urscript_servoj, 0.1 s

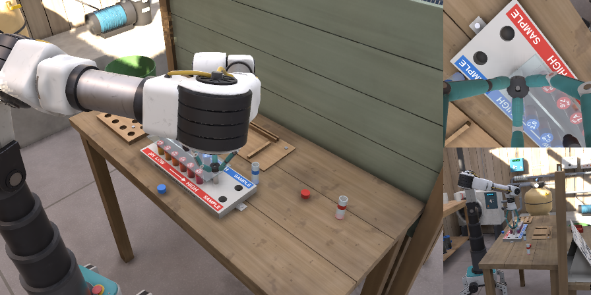R joints 34 94 -53 117 -96 72 116, 330 -422 87, 0 0 -100, 1 100 0, 20, tips 0 -16 198, 15 9 199, -13 8 198. Torso joints 445. Base. Camera -363 -825 814, 68 37 -64, 45 -89 -4
servoj([0.5976, 1.6425, -0.9232, 2.0348, -1.6740, 1.2485, 2.0174])
rq_move(226)
set_thumb([0.000, -0.016, 0.198])
set_index([0.015, 0.009, 0.199])
set_middle([-0.013, 0.008, 0.198])
set_torso([0.445])
set_base([0.000, 0.000, 0.0000])

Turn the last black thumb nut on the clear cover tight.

servoj([0.5914, 1.6455, -0.9173, 2.0377, -1.6724, 1.2480, 2.6903])
rq_move(246)
set_thumb([0.000, -0.010, 0.196])
set_index([0.006, 0.004, 0.196])
set_middle([-0.004, 0.004, 0.195])
set_base([0.000, 0.000, -0.0001])
